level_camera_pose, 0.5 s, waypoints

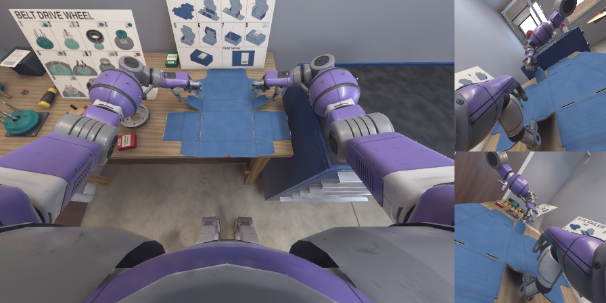R 139 482 470, -39 92 9, -90 -40 18, 30, tips 17 16 107, 16 78 107, 6 44 74, -10 40 66. L -142 483 467, 39 92 10, -90 40 -20, 30, tips 16 -15 107, 16 -78 108, 6 -43 74, -10 -40 66. Base. Head 0 66. Camera 536, 0 91 41, 100 0 0
R535620367461592509410460518030t500500500i500500500m500500500r500500500 L465621367539592510410540480030t500500500i500500500m500500500r500500500 B500500500 E500500

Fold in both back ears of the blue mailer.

R522619367461592510411460522011t501515497i502485496m500500497r500500497 L477619367539591511412541475011t501485496i502515495m500500497r500500497
